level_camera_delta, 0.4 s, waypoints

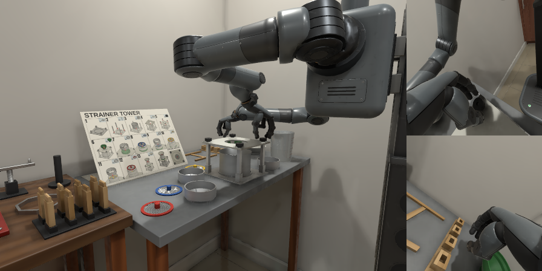R 115 204 1361, -16 97 18, -68 -24 70, 14, tips 17 33 122, 25 63 124, 6 63 123, -13 40 66. L 245 145 954, -1 100 -1, -92 -1 -40, 38, tips 17 -19 123, 26 -74 125, 6 -74 124, -13 -40 67. Base. Camera 312, 0 15 99, 100 0 0

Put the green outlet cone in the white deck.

R517499509501528500509t500494501i500502501m500504501r500500501 L483464498500492500500t500500500i500500500m500500500r500500499 B500500500
